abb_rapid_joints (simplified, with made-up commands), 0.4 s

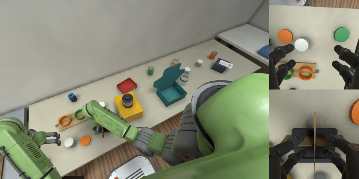R joints -32 -1 28 72 137 124 100, 434 25 68, 0 0 -100, 36 93 0, 37, tips 19 -26 146, 18 27 147, -18 26 147, -18 -26 146. L joints 17 -20 56 82 106 164 -1, 421 300 188, 0 0 -100, 0 100 0, 79, tips 18 47 147, 18 -48 147, -18 -48 147, -18 48 147. Torso joints 755. Base. Camera 96 -35 854, 52 -29 -81, -48 -88 0
T_ROB_R: MoveAbsJ [-32.1,-0.5,28.4,72.0,136.9,123.7,100.2], v10, fine, tool0;
T_ROB_R: g_MoveTo 37.3;
T_ROB_R: Set_thumb [18.5,-26.5,146.2];
T_ROB_R: Set_index [18.4,26.8,146.6];
T_ROB_R: Set_middle [-18.4,26.4,146.8];
T_ROB_R: Set_ring [-18.4,-26.5,146.5];
T_ROB_L: MoveAbsJ [16.7,-20.1,55.6,82.5,105.6,164.1,-1.3], v10, fine, tool0;
T_ROB_L: g_MoveTo 78.9;
T_ROB_L: Set_thumb [18.4,47.3,147.0];
T_ROB_L: Set_index [18.4,-47.6,146.6];
T_ROB_L: Set_middle [-18.4,-47.6,146.6];
T_ROB_L: Set_ring [-18.4,47.6,146.6];
Set_torso [754.8];
Set_base [0.0,0.0,0.0];

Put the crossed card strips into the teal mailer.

T_ROB_R: MoveAbsJ [-32.4,-1.0,29.6,72.5,135.7,125.6,99.3], v20, fine, tool0;
T_ROB_R: g_MoveTo 37.6;
T_ROB_R: Set_thumb [18.5,-26.6,146.2];
T_ROB_R: Set_index [18.4,27.4,146.5];
T_ROB_R: Set_middle [-18.4,25.9,146.8];
T_ROB_R: Set_ring [-18.4,-26.1,146.7];
T_ROB_L: g_MoveTo 79.2;
T_ROB_L: Set_thumb [18.4,47.5,147.0];
T_ROB_L: Set_index [18.4,-47.9,146.6];
T_ROB_L: Set_middle [-18.4,-47.9,146.6];
T_ROB_L: Set_ring [-18.4,47.9,146.6];
Set_base [-0.1,-0.2,0.0];
